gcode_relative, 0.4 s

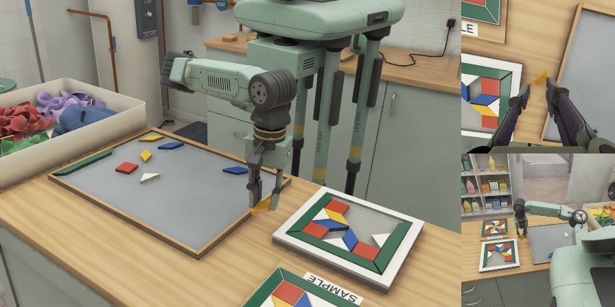R 608 333 79, 0 -1 -100, 35 -94 1, 30. Base. Camera 1187 822 576, -62 -64 -46, -72 69 1

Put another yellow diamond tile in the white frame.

G91 G1 X-50.3 Y91.3 Z-6.7 A0.1 B-0.1 C-8.2 S26.2
